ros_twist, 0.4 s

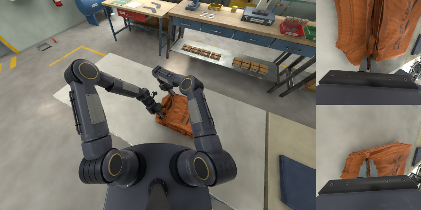R 580 -118 883, -25 -53 -81, -34 -73 59, 8. L 384 -26 884, -24 -53 -81, -34 -74 59, 7. Base. Head 0 58. Camera 43 0 1579, 53 0 -85, 0 -100 0

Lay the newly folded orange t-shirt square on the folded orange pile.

right_twist: {linear: {x: 0.003, y: 0.005, z: -0.014}, angular: {x: 0.00, y: 0.00, z: 0.00}}
right_gripper: {position: 0.004}
left_twist: {linear: {x: 0.002, y: 0.003, z: -0.016}, angular: {x: -0.01, y: 0.01, z: 0.00}}
left_gripper: {position: 0.005}
cmd_vel: {linear: {x: 0.000, y: 0.000}, angular: {z: 0.000}}
head: {pan: 0.00, tilt: 0.00}
